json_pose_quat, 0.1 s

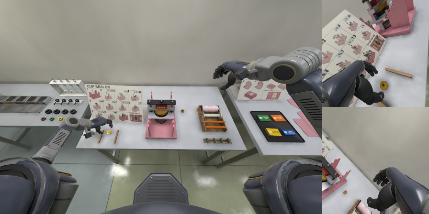R 502 -270 1195, 24 6 -97, 93 25 25, 49, tips 15 15 124, 21 79 126, 4 79 126, -12 79 122, -27 81 109. L 456 392 805, -1 0 -100, -76 65 0, 54, tips 15 -12 124, 23 -81 125, 6 -82 125, -10 -41 66, -21 -39 60. Base. Head 0 52. Camera 108 0 1512, 61 0 -79, 0 -100 0
{"right": {"position": [0.502, -0.270, 1.195], "rotation": [0.078, 0.605, 0.786, 0.101], "gripper": 0.049, "thumb": [0.015, 0.015, 0.124], "index": [0.021, 0.079, 0.126], "middle": [0.004, 0.079, 0.126], "ring": [-0.012, 0.079, 0.122], "little": [-0.027, 0.081, 0.109]}, "left": {"position": [0.456, 0.392, 0.805], "rotation": [0.003, 0.419, -0.908, 0.001], "gripper": 0.054, "thumb": [0.015, -0.012, 0.124], "index": [0.023, -0.081, 0.125], "middle": [0.006, -0.082, 0.125], "ring": [-0.010, -0.041, 0.066], "little": [-0.021, -0.039, 0.060]}, "base": [0.000, 0.000, 0.000], "head": [0.000, 0.908]}

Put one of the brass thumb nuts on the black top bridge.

{"right": {"ring": [-0.012, 0.080, 0.122]}, "left": {"position": [0.456, 0.392, 0.802], "rotation": [0.002, 0.419, -0.908, -0.001], "gripper": 0.055, "index": [0.023, -0.082, 0.125], "middle": [0.006, -0.081, 0.125]}, "head": [-0.003, 0.906]}
